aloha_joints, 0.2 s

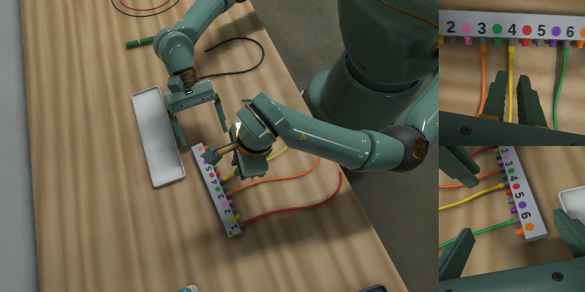R joints 119 6 -79 40 -79 74 -71, 775 48 59, 17 77 -61, 98 -22 0, 95. L joints 115 19 -58 62 115 -130 -114, 749 163 57, 25 -7 -97, -31 -95 -1, 14. Torso joints 66. Camera 827 349 676, -10 -38 -92, -86 50 -11
[2.010, 0.329, -1.008, 1.085, 1.999, -2.276, -1.990, 0.13, 2.071, 0.108, -1.376, 0.703, -1.381, 1.284, -1.234, 0.86, 0.066]

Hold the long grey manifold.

[2.010, 0.329, -1.008, 1.084, 1.999, -2.276, -1.990, 0.13, 2.065, 0.106, -1.376, 0.694, -1.380, 1.284, -1.243, 0.86, 0.066]
